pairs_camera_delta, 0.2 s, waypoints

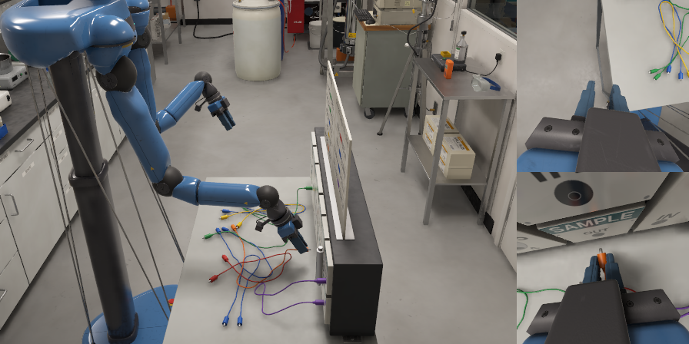R 144 246 1632, 53 75 40, -4 49 -87, 14. L -122 -201 2151, 49 83 27, -33 47 -82, 28. Base. Camera 1094, -3 -87 -49

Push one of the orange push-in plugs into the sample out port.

R: position x=+6 y=+2 z=+1 rotation rx=+0.2 ry=-0.2 rz=+0.0 grip=-14 | L: position x=+0 y=+0 z=+0 | base forward=+0 left=+0 turn_left=+0.0
